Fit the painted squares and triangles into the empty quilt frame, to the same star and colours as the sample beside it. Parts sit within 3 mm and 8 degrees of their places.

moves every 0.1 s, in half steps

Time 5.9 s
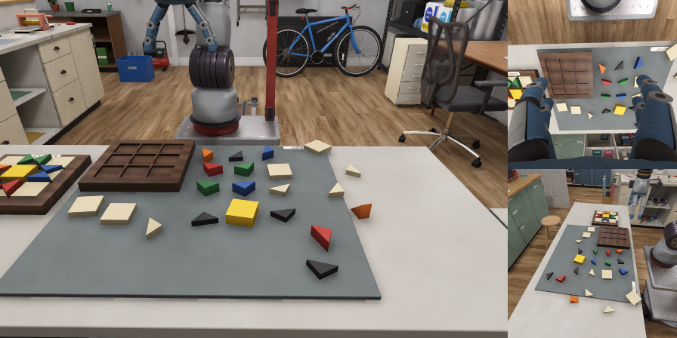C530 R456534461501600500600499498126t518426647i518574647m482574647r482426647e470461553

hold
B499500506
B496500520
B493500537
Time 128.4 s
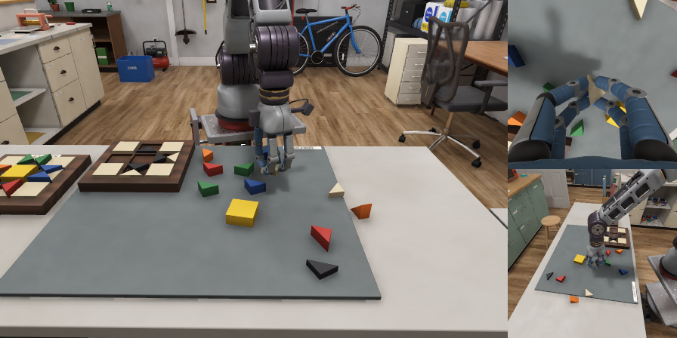C530 R507590417501600500536499407007t518488645i518511645m482510646r482489646e494468489

R403500556501514498500
R397502560501514498500
R396500562500514500500
R396500562500516500500
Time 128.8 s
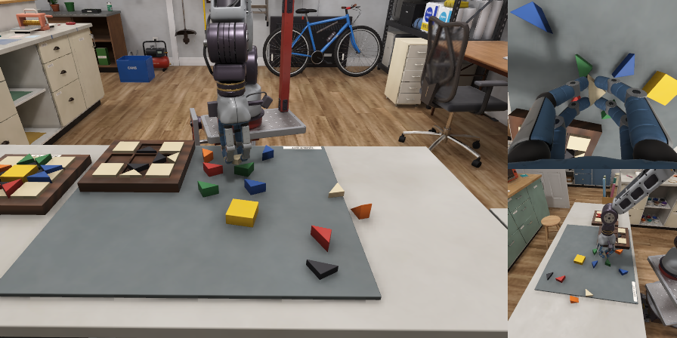C530 R485590429503600499526498403007t518488645i518511645m482510646r482489646e485463499

R397500562501516498500
R397500560501514498500
R397500560503514499500
R396500562503514499500
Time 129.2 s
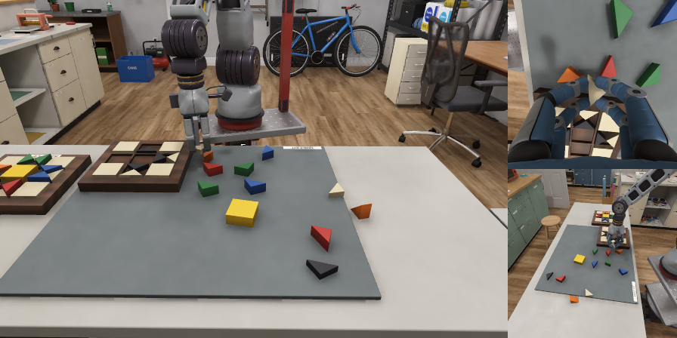C530 R462590442505600499514498401007t518488645i518511645m482510646r482489646e478461507

R396500562503514499500
R397500560502514501500
R402500558502514501500
R409502553501514498500
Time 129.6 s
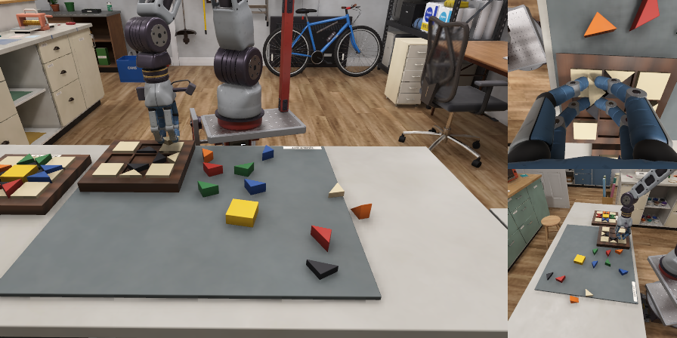C530 R440590455506600499504499400007t518488645i518511645m482510646r482489646e471461512

R428506540501510498500
R448508529502506501500
R471508516
R488506505502502501500
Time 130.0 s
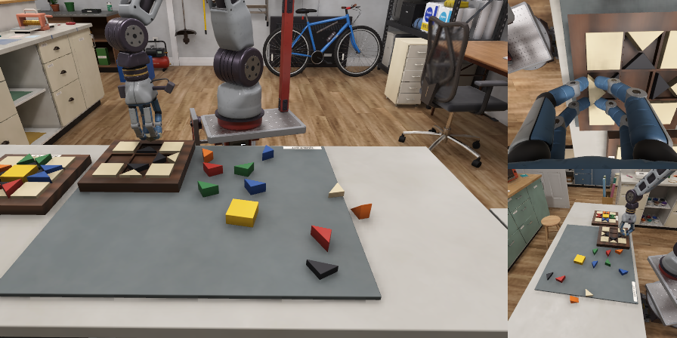C530 R428592462507600499498499400007t518488645i518511645m482510646r482489646e466461512

hold
hold
R500500500
hold
hold
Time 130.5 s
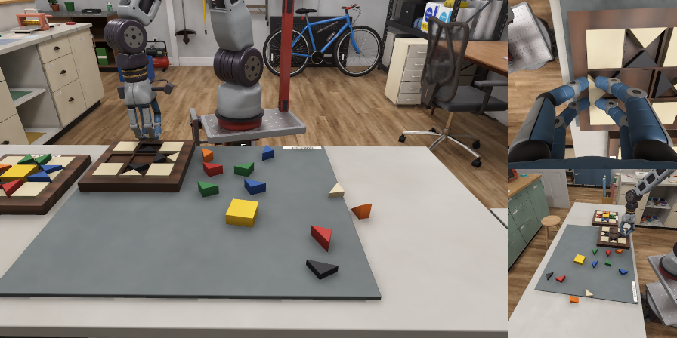C530 R428592462507600500498500400007t518488645i518511645m482510646r482489646e466461512

R500512500499504502500
R498522499499506502500
R500520500
R499514502500502500500
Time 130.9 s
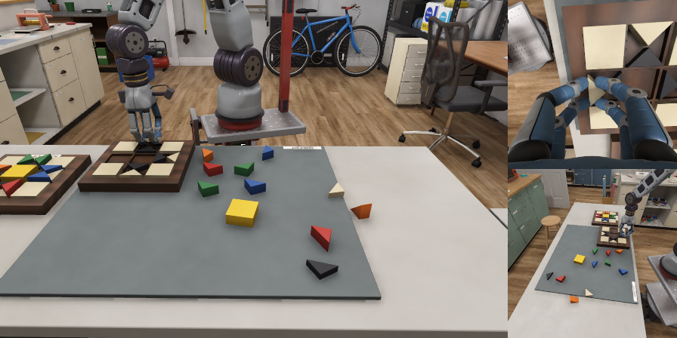C530 R427595462506600499495499400007t518488645i518511645m482510646r482489646e464462510

R499508502501502503500
R497504501500500504500
R500502500499500506500
R502502501500500509500
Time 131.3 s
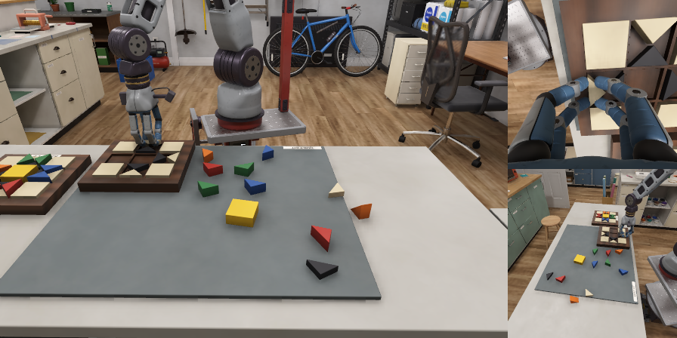C530 R427597462503600499494499400007t518488645i518511645m482510646r482489646e464462510

R504502502
R504500502501500503500t500505498i500493498m500491496r500509496
Rt500502499i500498499m500497499r500503499
Rt500499500i500500499m500501500r500499500
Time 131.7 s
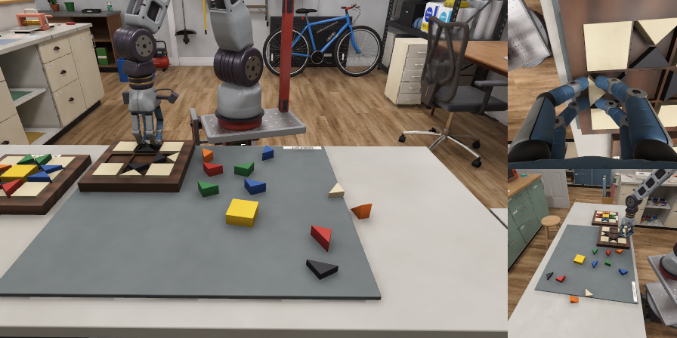C530 R427597463500600499494499400008t518488645i518512646m482511646r482489646e466462510

Ri500500499
Rt500499500i500500499m500501500r500499500
Rt500499500i500501500
Rt500497500i500503500m500503500r500498500
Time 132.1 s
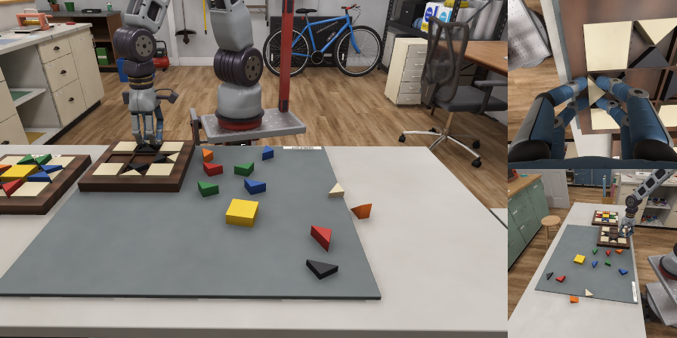C530 R427597463500600499494499400011t518486646i518513645m482513646r482487647e466462510

Rr500497499
Rr500498500
Ri500502501m500503500r500497500
Rm500503500
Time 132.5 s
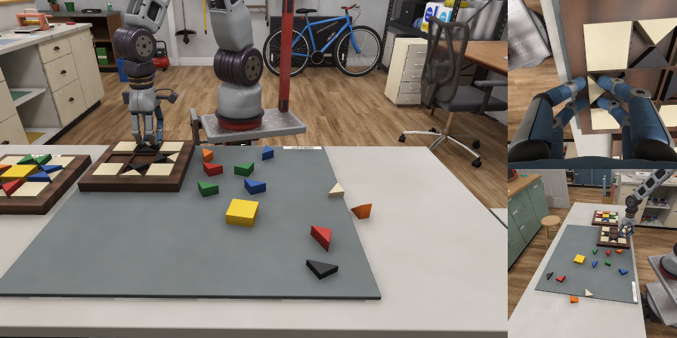C530 R427597463500600499494499400016t518483646i518516645m482515646r482484646e466462510

Rt500499501i500502501
Rr500499500
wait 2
R500492500
R505482496
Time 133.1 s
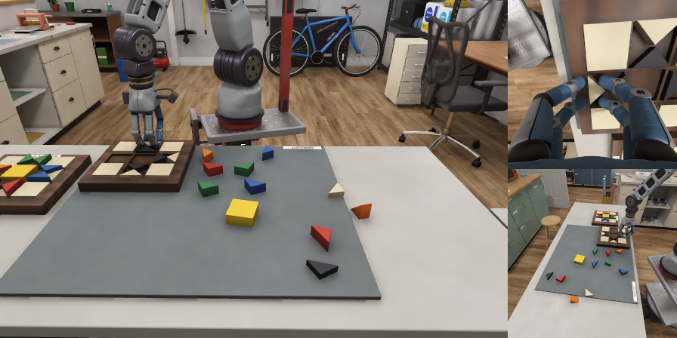C530 R427596463500600499494499400019t518482647i518517646m482518646r482483646e466462511

R519476478
R535476460500502500500
R555482437500504500500
R570492418500506500500
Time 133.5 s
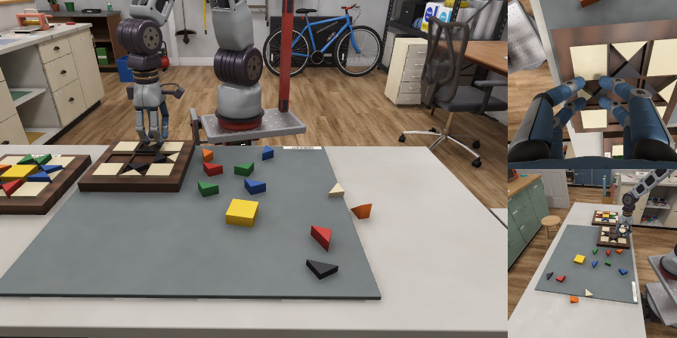C530 R435591454500600499493499400019t518482647i518517646m482518646r482482646e470461510

R581500410500506500500
R583500406498506499500
R583500406498504499500
R583502406498504499500
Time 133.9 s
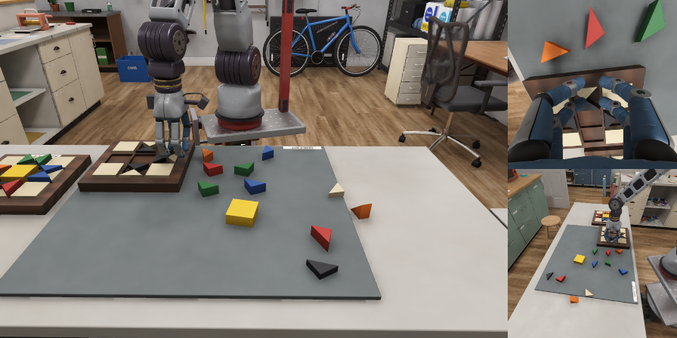C530 R453591435500600500489500401019t518482647i518517646m482518646r482482646e474464500

R584502405498506499500
R583500406499506497500
R583500406499506497500
R581502405500506500500
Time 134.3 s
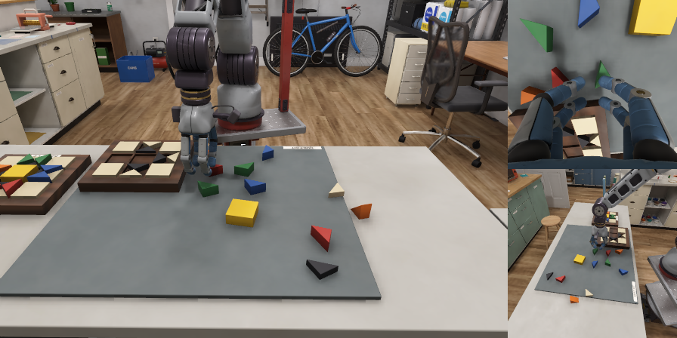C530 R472591414500600500484500401019t518482647i518517646m482518646r482482646e480469487

R583502406500506500500
R582500408498504499500
R582500408498504499500
R583502406498506499500
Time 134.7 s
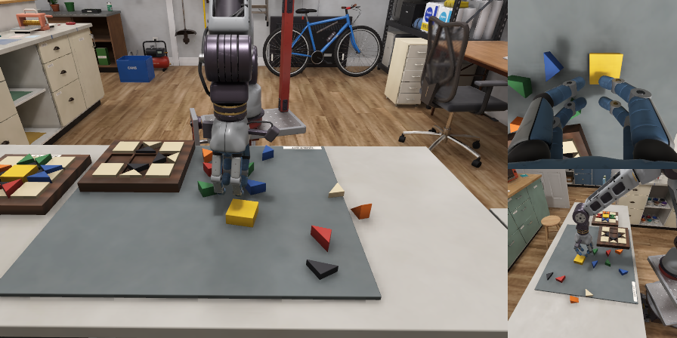C530 R490591394500600500481500402019t518482647i518517646m482518646r482482646e488477473

R581502405498506499500
R580500407498506499500
R583500406498506499500
R583502406498506499500
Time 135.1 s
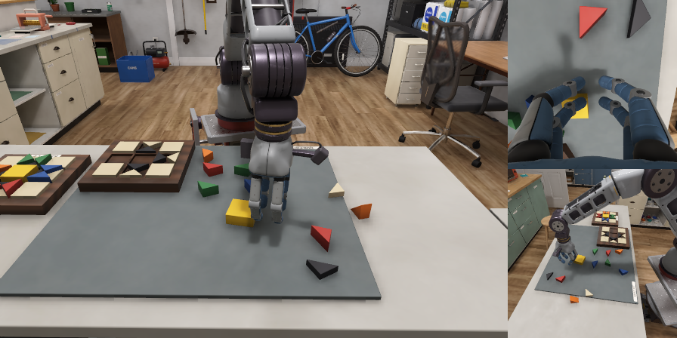C530 R509591374500600500476500403019t518482647i518517646m482518646r482482646e496489459

R578502411
R572502419498504499500
R557506438498504499500
R540510456498504499500
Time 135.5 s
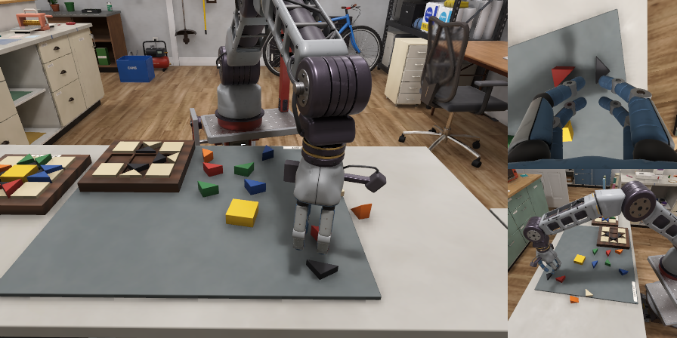C530 R524592358500600500473500404019t518482647i518517646m482518646r482482646e504507447

R521508475
R508508489
R502502496
hold
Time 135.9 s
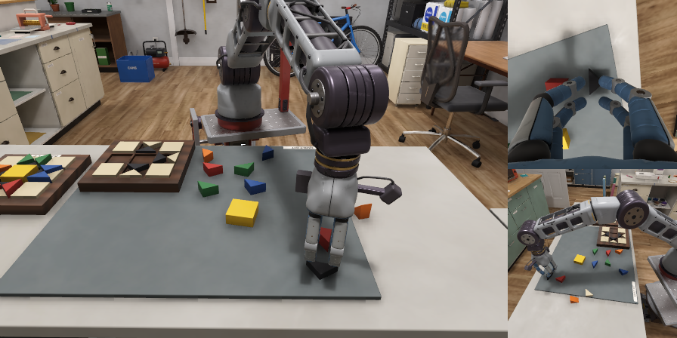C530 R527593354501600500472500404019t518482647i518517646m482518646r482482646e506512444

R500500500
hold
R500500500
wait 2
R500516500
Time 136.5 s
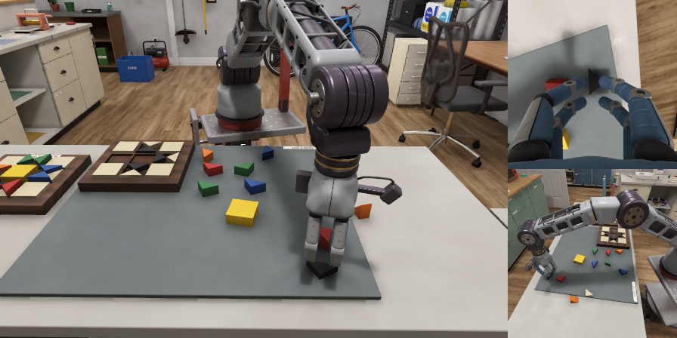C530 R527594354501600499472499404019t518482647i518517646m482518646r482482646e506512444

R501532503
R501538503
R499530502
R500522500
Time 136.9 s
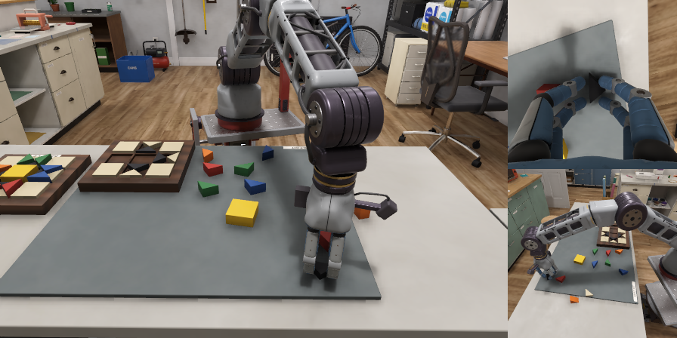C530 R527601354501600499472500404019t518482647i518517646m482518646r482482646e506513444

R500512500
hold
R500502500
Rt500502500i500499500m500499500r500501500
Rt500505500i500496500m500495500r500504500
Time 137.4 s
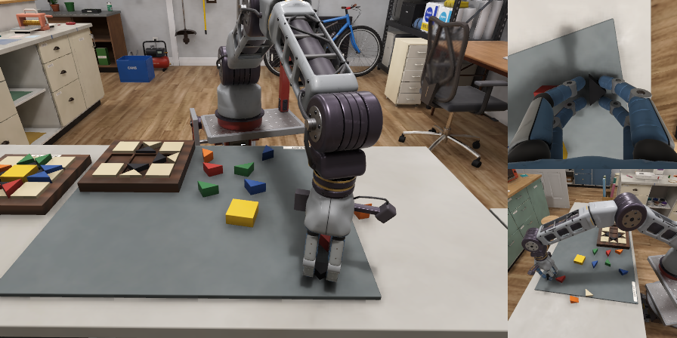C530 R527602354501600499472500404019t518483647i518517646m482518646r482483646e506514443

Rt500505500
Rt500505500i500496500m500495500r500504500
Rt500505500i500495500m500495500r500504500
Rt500505500m500495500r500504500
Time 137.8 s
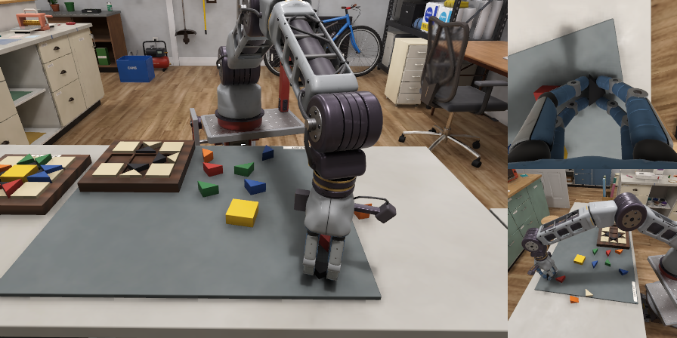C530 R527602354501600499472500404009t518488647i518514647m482513647r482486647e506514443

Rt500502499i500497499m500497499r500503499
Rt500505497i500492496m500492496r500508497
Rt500508495i500487494m500487494r500512494
Rt500509495m500487494r500513494
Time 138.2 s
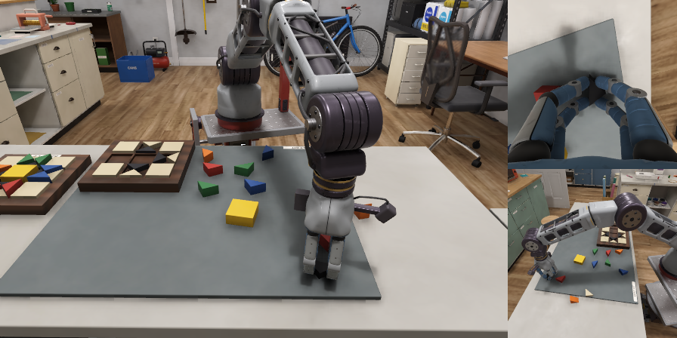C530 R527602354501600499472500404007t518489646i518512646m482511646r482488646e506514443

Rt500509496m500488495r500512495
hold
hold
R500488500
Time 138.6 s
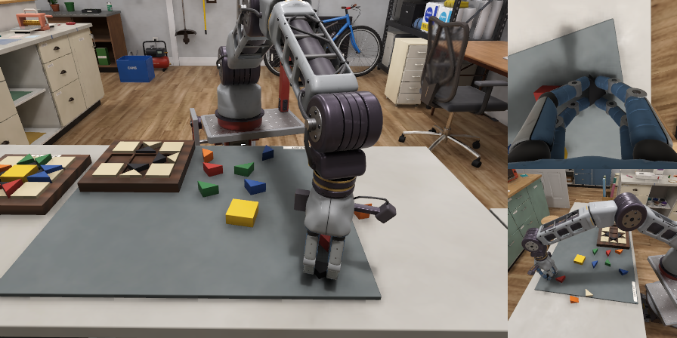C530 R527602354501600499472500404006t518490646i518512646m482511646r482488646e506514443

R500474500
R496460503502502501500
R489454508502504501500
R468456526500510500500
